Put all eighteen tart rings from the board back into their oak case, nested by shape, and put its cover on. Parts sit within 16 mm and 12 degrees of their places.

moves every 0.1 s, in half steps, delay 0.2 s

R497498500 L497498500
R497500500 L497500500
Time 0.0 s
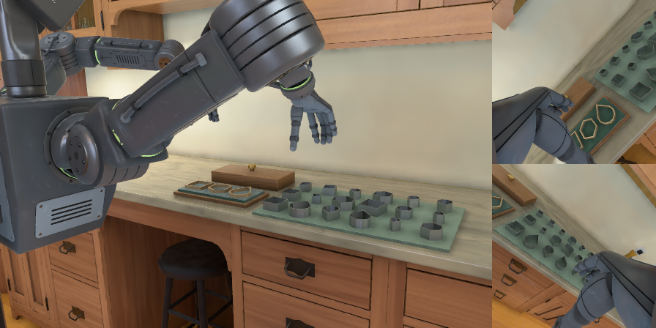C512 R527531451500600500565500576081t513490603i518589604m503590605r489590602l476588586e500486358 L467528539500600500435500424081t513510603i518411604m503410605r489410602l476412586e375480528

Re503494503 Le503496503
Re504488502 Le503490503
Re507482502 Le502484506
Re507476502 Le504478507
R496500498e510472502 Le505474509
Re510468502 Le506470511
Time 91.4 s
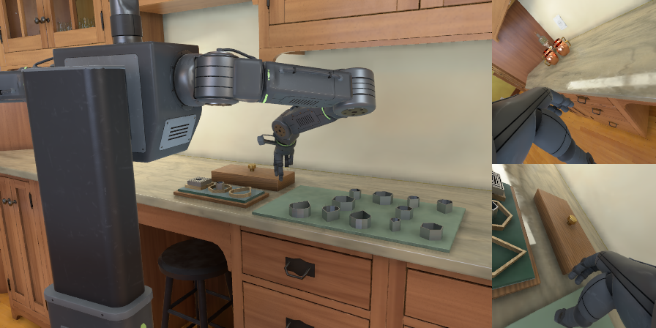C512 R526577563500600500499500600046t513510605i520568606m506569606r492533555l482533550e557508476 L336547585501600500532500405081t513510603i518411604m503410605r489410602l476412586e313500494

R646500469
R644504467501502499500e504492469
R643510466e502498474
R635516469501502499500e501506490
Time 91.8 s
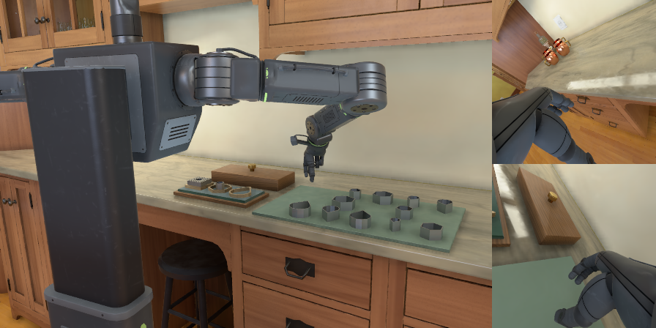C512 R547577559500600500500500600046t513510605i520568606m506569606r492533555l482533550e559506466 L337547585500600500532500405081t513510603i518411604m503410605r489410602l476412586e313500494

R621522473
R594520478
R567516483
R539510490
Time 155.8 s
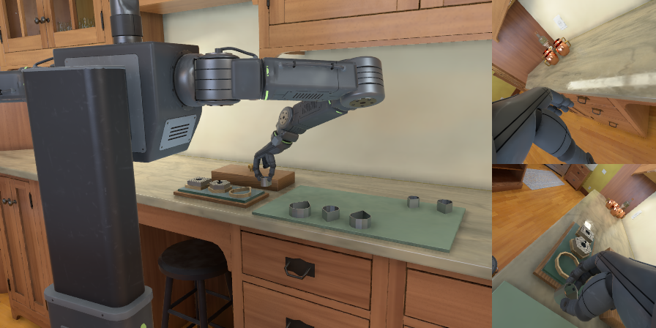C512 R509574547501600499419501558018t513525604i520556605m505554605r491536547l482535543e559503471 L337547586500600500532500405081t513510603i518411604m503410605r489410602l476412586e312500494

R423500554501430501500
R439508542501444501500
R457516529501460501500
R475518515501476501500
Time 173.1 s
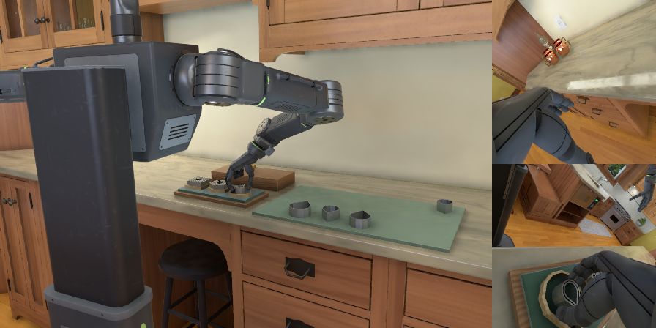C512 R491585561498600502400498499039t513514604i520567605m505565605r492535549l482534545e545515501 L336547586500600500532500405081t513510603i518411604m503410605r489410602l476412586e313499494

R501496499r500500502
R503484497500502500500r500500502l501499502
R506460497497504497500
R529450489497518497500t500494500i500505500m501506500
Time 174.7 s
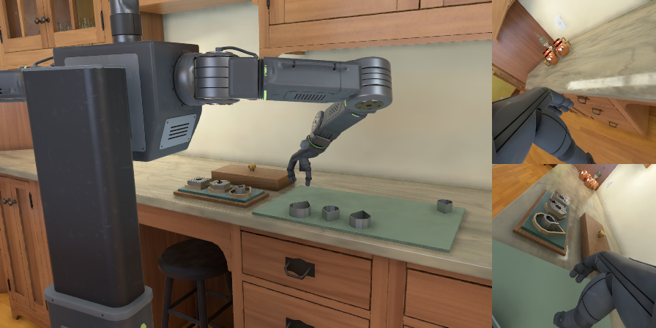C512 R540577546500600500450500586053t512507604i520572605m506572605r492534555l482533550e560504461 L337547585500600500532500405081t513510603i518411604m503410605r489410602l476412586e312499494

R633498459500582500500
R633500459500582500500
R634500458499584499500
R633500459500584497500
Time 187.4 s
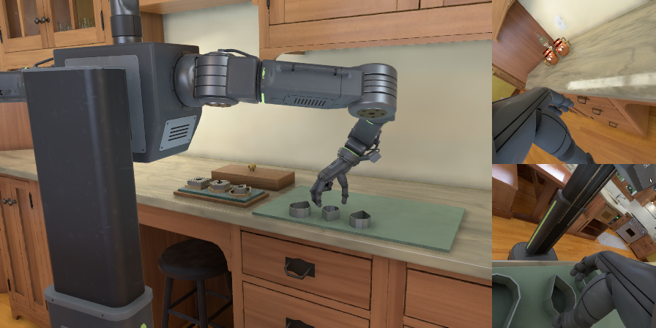C512 R553583510500600500401500484060t512503605i520575605m505575605r492534556l482533550e560507453 L337547586500600500532500405081t513510603i518411604m503410605r489410602l476412586e312500494

R500526497
R501526499t500503500i500497500m500497500
R500522497t500508500i500492500m500492500
R500514497t500512500i500488500m500488500
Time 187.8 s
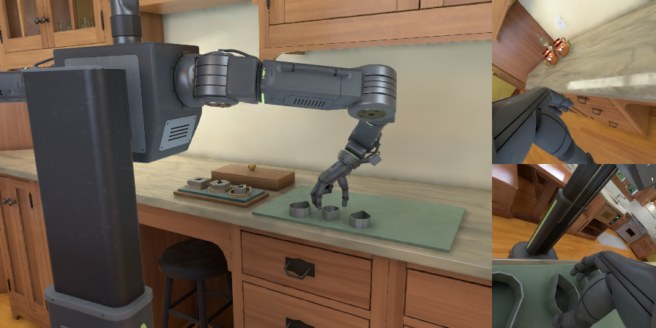C512 R553585510500600500401500484060t512503605i520575605m505575605r492534556l482533550e560508453 L337547585500600500532500405081t513510603i518411604m503410605r489410602l476412586e312500494

R499508499t500511500i500489500m500489500
Rt501505500i500498500m500498500
Rt501514498i499495499m500495498r500500498l501501499
Rt502523495i499491498m500491497l501500498
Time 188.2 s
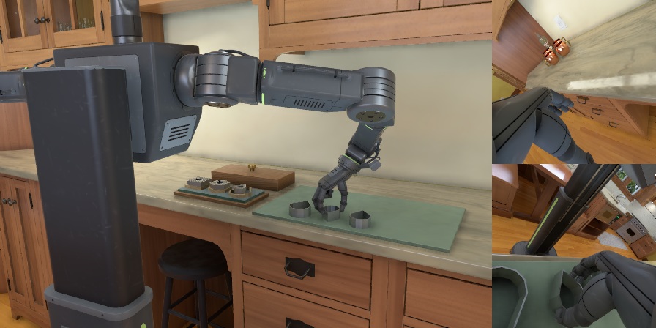C512 R553588510500600500401500484043t512511605i520566605m505566605r492534556l482533550e559509455 L337547586500600500532500405081t513510603i518411604m503410605r489410602l476412586e313500494

Rt502524495i499490498m500490497r500500497
Rt501525494i499487498m500487497l500500498
R499486499r500500498l500500498
R500464497r500500498e501482487
R494438503500510500500m499487497r500500498l501501498e502472480
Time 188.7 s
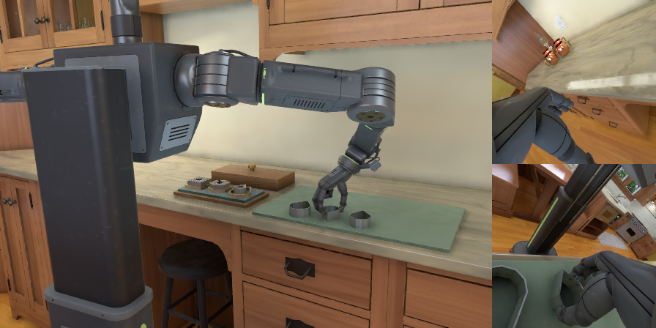C512 R553588510500600500401500484040t513513604i520566605m506566605r492534553l482533548e559509455 L337547585500600500532500405081t513510603i518411604m503410605r489410602l476412586e312500494

R482418511500526500500
R468422522500546500500t502524494r500500498l500501498
R456446530500562500500
R450472536501574501500r500500498l500500498
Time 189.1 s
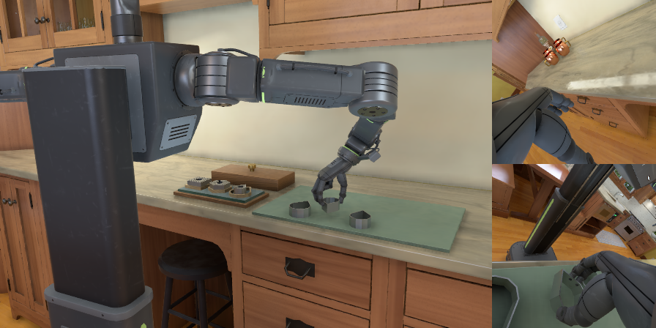C512 R552581511500600500401500489040t512513605i520566605m505566605r492534551l483534545e560506452 L337547586500600500532500405081t513510603i518411604m503410605r489410602l476412586e312500494

R448488539501578501500
R446496540501580501500
R448498542501580501500r500501499l500501500
R445498542501582501500
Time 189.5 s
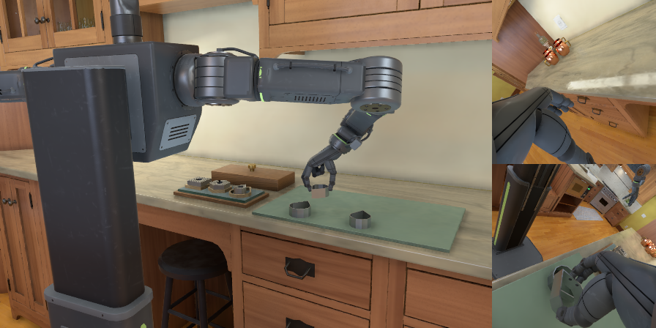C512 R545574516501600500403501526040t512513604i520565605m505566605r492533549l482534543e559504445 L337547585500600500532500405081t513510603i518411604m503410605r489410602l476412586e312500494

R445498542501582501500
R445498542503582500500
R445498542504580501500r499501499l500500499
R445498542504580501500
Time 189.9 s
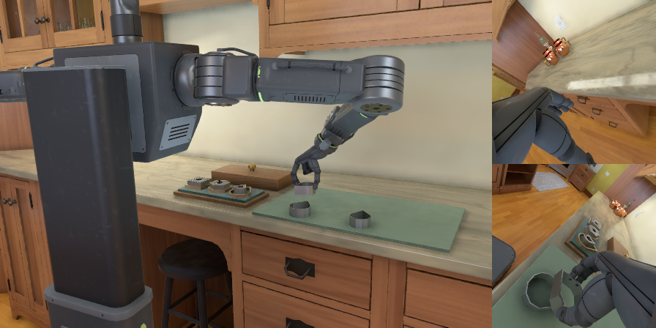C512 R537574523501600498424502566040t512513604i520565605m505566605r492534548l482535543e558504442 L337547585500600500532500405081t513510603i518411604m503410605r489410602l476412586e313500494

R442498542504580501500e505504530
R442498542504580501500e506510546
R444496543504580501500
R445496545506582500500
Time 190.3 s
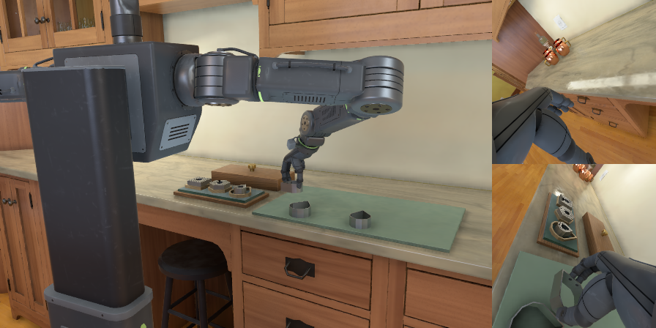C512 R528574530501600498461502592040t512513604i520565605m505566605r491535547l482535542e559504443 L337547585500600500532500405081t513510603i518411604m503410605r489410602l476412586e313499494

R447496546506582500500
R447496546506582500500
R447496546504582498500
R447498543503580500500e478530635
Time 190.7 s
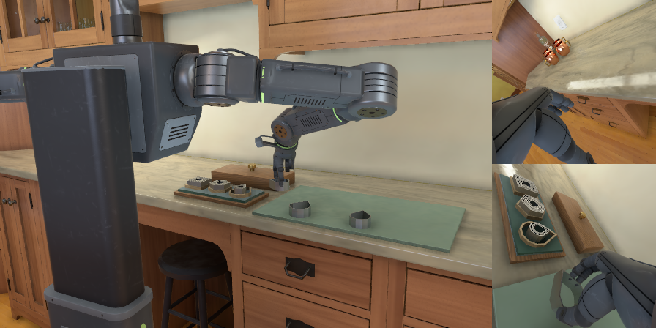C512 R520574537500600498504502600040t512513604i520565605m505566605r491535547l482535542e560508454 L337547585500600500532500405081t513510603i518411604m503410605r489410602l476412586e312500494

R444498540501574501500e467464668
R446500538500572500500e448390697
R452498537498574496500e412342713
R462496538498578493500e379340699
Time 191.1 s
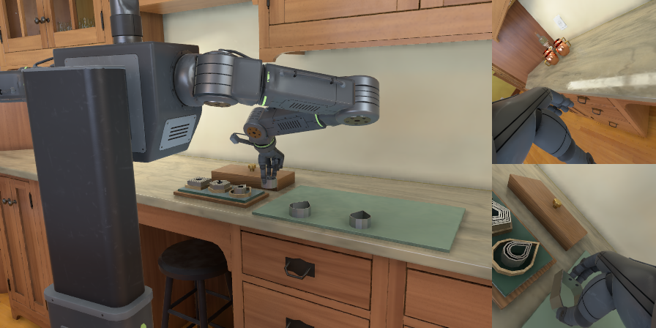C512 R511574544498600500547501588040t512513604i520565605m505566605r491535547l482535542e557512475 L337547586500600500532500405081t513510603i518411604m503410605r489410602l476412586e312500494

R463494540500582492500e359370670
R461492540500582494500e357406634
R455494540500582494500e363438607
R452496537500578497500e373460584
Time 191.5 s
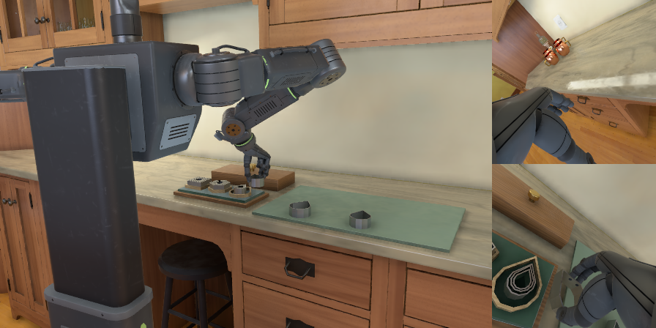C512 R503574550497600500575502566040t512513604i520565605m505566605r491535547l482535542e542490507 L337547586500600500532500405081t513510603i518411604m503410605r489410602l476412586e313499494

R455500534499570499500e387482567
R460506528500558500500e410490547
R471514520500542500500e432506535
R481518512500528500500e453512525
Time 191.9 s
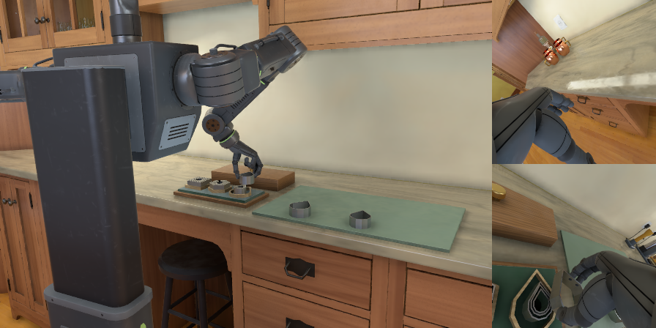C512 R495574558500600500598500522040t512513604i520565605m505566605r491535547l482535542e521482523 L336547586500600500532500405081t513510603i518411604m503410605r489410602l476412586e313499494

R490514505e469510515
hold
hold
hold
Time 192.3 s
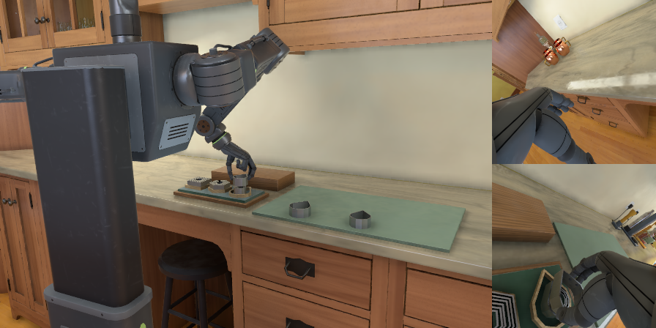C512 R491577561500600500600500502040t512513604i520565605m505566605r491535547l482535542e512482527 L336547586500600500532500405081t513510603i518411604m503410605r489410602l476412586e313499494

R501500499
R500502500500502500500t503524494r500501500
R500506500
R500510500
R500514497
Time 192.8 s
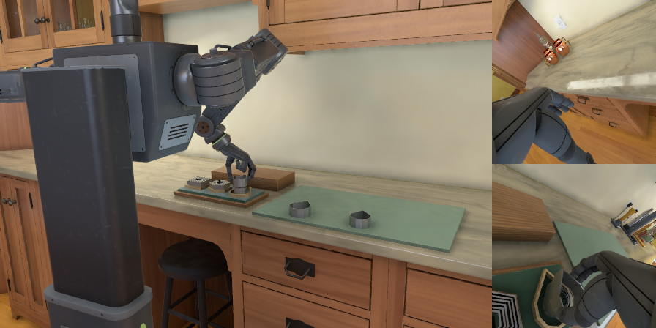C512 R491577561500600500600500501040t512513604i520565605m505566605r491535547l482535542e512483528 L336547586500600500532500405081t513510603i518411604m503410605r489410602l476412586e313499494

R500518497501502499500
R500522497
R501524499
R501524499500502500500e502528504
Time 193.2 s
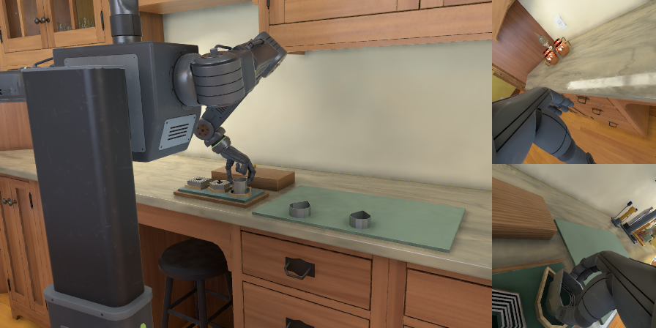C512 R491580561500600500600500500040t513513604i520565605m505566605r491536547l482535542e511485528 L336547586500600500532500405081t513510603i518411604m503410605r489410602l476412586e313499494

R500522497e502530504
R501518496
hold
hold
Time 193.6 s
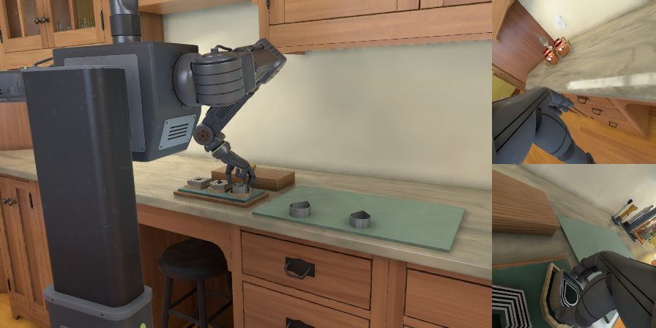C512 R491584561501600500600499499040t513513604i520565605m505566605r491536547l482535542e511489529 L336547586500600500532500405081t513510603i518411604m503410605r489410602l476412586e313499494

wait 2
R501500499t500513498i499494499m500494498
Rt500501500i500499500m500499500
Rt500499500i500501500m500501500
R500500497t500499500i500502500m500502500
Rt500499500i500502500m500502500
Rt500498500i500503500m500503500
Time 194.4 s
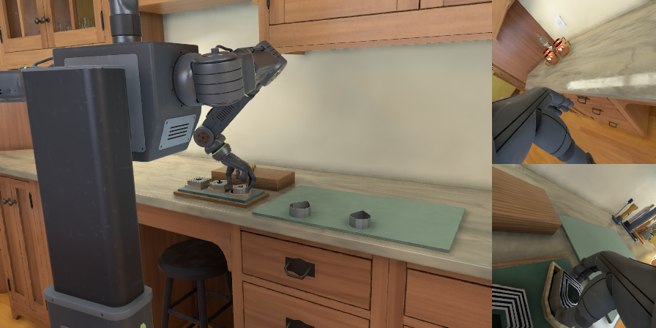C512 R491585561501600500600499499044t513510604i520567605m505567605r491536547l482535542e511490529 L336547586500600500532500405081t513510603i518411604m503410605r489410602l476412586e313499494

Rt500493500i500506500m500506500r500500502l500499502
Rt500495500i500505500m500505500r500499503l500499504
Ri500503500m500503500r500497504
Rr500498505l501499505
Rr500500503
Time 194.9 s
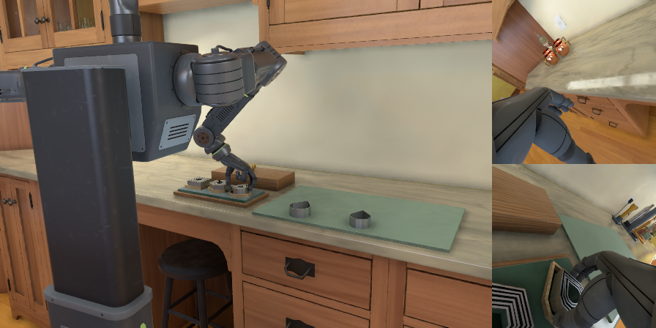C512 R491585561501600500600499499054t513506604i520572605m505572605r491536549l482534544e511490529 L336547586500600500532500405081t513510603i518411604m503410605r489410602l476412586e313499494

R501496499r500500503l501499503
R504482496500498500500e496480499
R507460493500496500500t500501500r500500502l500500501e498454493
R526450478501480501500t500495500i500506500m500506500e512430481
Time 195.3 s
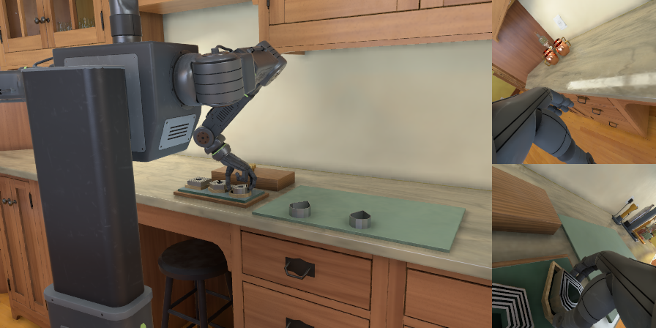C512 R491585561501600500600499499056t513505604i520573605m505573605r492534554l482533549e511490529 L336547586500600500532500405081t513510603i518411604m503410605r489410602l476412586e313499494

R556458454501458501500e545424463
R584472430500436500500t500495500e591446440
R597486415499424501500e630474416
R601494411499418501500e638486398
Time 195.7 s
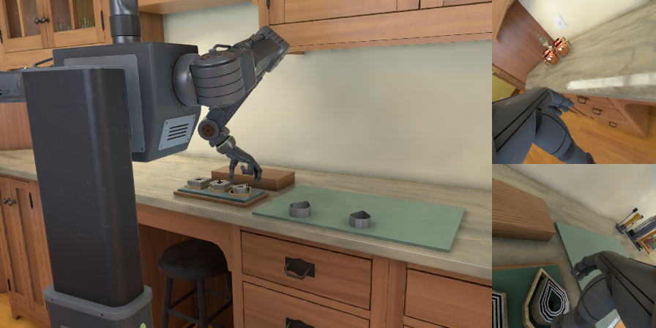C512 R496578557500600501599500513065t513501604i520578605m505578605r492534555l482533550e513481527 L336547586501600500532500405081t513510603i518411604m503410605r489410602l476412586e313499494

R600500410499418501500e653510367
R597500410500416500500e671540315
R597500410500416500500e669574258
R600500410501416501500e639590209
